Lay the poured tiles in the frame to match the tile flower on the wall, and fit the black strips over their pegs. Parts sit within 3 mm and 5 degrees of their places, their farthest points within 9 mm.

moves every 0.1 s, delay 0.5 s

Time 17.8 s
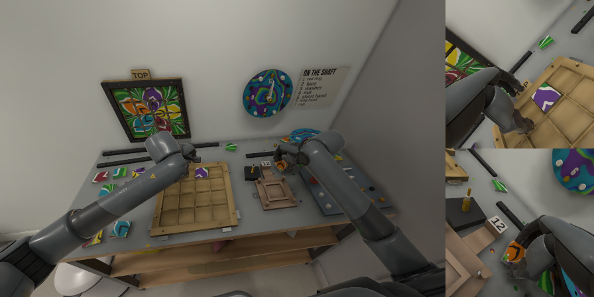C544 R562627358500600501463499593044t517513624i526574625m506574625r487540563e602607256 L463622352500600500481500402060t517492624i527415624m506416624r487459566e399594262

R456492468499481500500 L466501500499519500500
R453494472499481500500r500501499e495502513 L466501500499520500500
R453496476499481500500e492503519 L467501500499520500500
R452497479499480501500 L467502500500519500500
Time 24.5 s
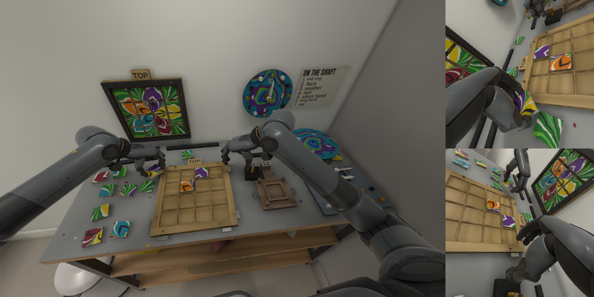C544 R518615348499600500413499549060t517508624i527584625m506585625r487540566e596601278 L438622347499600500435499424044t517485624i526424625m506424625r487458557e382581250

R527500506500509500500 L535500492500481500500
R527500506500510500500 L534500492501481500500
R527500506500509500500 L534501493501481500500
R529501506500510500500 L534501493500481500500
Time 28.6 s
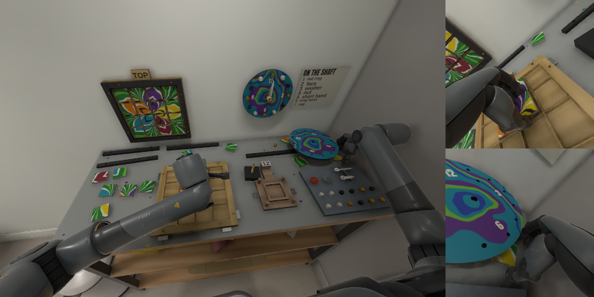C544 R632630374499600502521498598060t517508624i527584625m506585625r487540566e608597263 L481628338499600500511500401044t517485624i526424625m506424625r487458557e410602265

R500502500
Rt500501500
Rt500502500i500497500m500497500
Rt500508500i499492500m500491500
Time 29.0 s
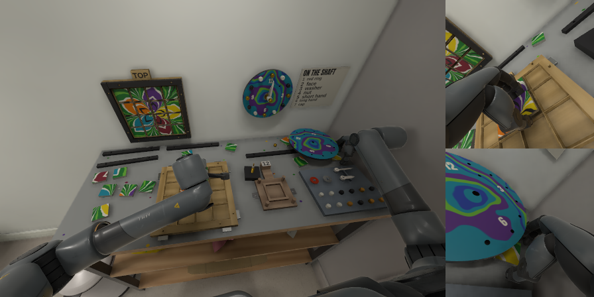C544 R632632374499600502521498598060t517509624i527584625m506585625r487540566e607598263 L481628338499600501511501401044t518485624i526424625m506424625r486457556e409602265

R500501500t500512500i499489500m500488500
Rt500504500i500499500m500499499
R500501500t501508499i500498499m500498499r500500498
Rt501511498i500496499m500498498r500500497
Rm500495499
Rt501510499i499494500m500496500r500500497
Ri499492499m500497500r500500497
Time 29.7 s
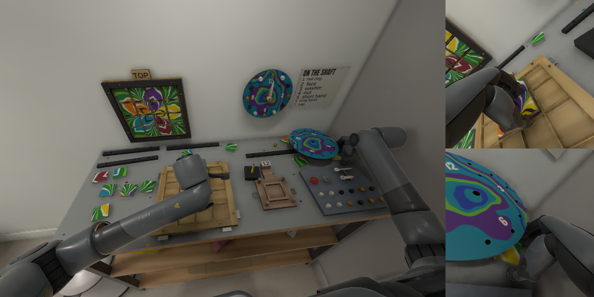C544 R632632374499600502521499598049t516512624i526578625m506578625r487540566e607598264 L481628338499600501511501401044t518485624i526424625m506424625r486457556e410602265

R500499500 Lt500489498
R500498500t501509499i499491499m500498500r500500497
R500495500498503498500
R500493499497506496500
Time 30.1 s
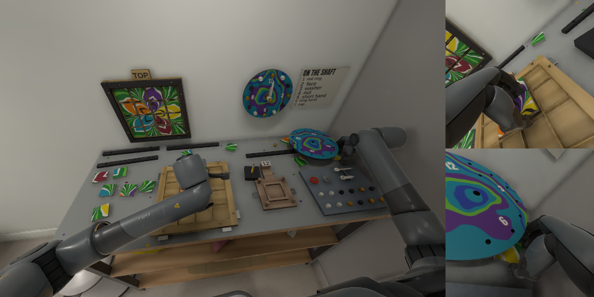C544 R632632374499600502521498598042t516518623i526578624m506574623r487540564e607598263 L481628338499600501511501401044t518485624i526424625m506424625r486457556e409602265

R499492498498507496500r500501498
R499492497498507496500
R500495498498505497500
Rr500501499
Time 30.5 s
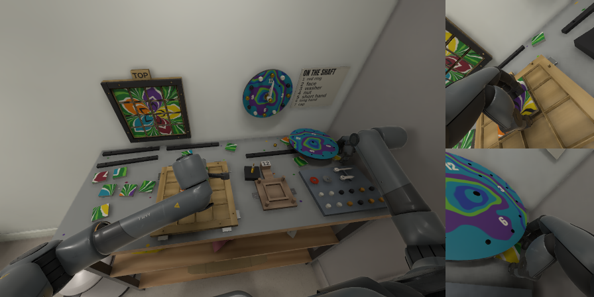C544 R632632374500600502522499598040t516518623i526578625m506571623r487540560e607598263 L481628338499600501511501401044t517485623i526424625m506424625r486457556e409602265

hold
hold
R500498498500502500500r500501499 Lt500492499i500504499m500504499
R500497496500504499500 Lt500497500i500501500m500501500
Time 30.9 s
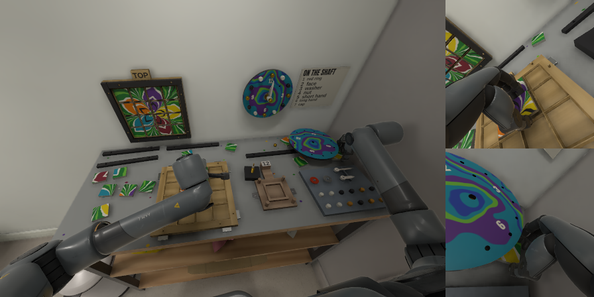C544 R632629373505600498530500595040t516518623i526578625m506571624r487541558e607598264 L481628338499600501511501401044t517485623i526424625m506424625r486457556e409602265

R501495492500508498500 Lt500501500i500499500m500499500
R501494488500512497500 Lt500501500i500498500m500499500
R502492484502513497500 Lt500502500i500498500m500498500
R502492481503513498500 L500500500t500502500i500497500m500497500
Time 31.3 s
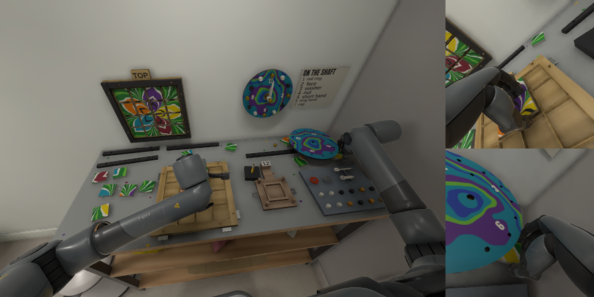C544 R632628372506600497533501594040t516518623i526578625m506571624r487542557e607598264 L481628338499600501511501401044t517485623i526424625m506424625r486457556e409602264

R501491480502511499500 L498495500500501500500t500505500i501492500m500494500r500501502
R501489482502508500500 L495489500500503500500t500504500i501490500m500493500r500501505
R500487484502504500500 L485488499500508499500i501494500m500495500r500502508
R498485484502501501500 L475491498500513499500i500499500r500502507e471487486
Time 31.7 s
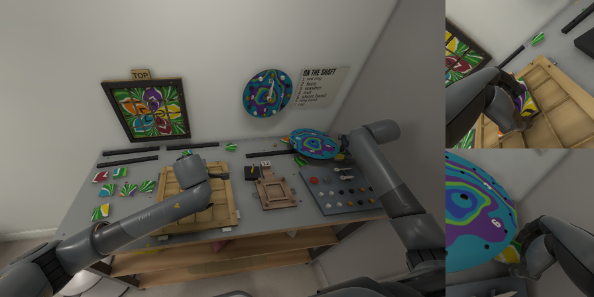C544 R632626367510600497547498588040t516518623i526578625m506571624r486543557e607600260 L481628338499600500511501401048t517487623i526423625m506423625r486457556e409602264

R491483484502498502500 L467494498499517500500r500501505
R483482485502495503500 L464495498499518500500r500500503
R476485487501493503500 L464497497500519499500
R471488490500491502500 L463498497500519499500
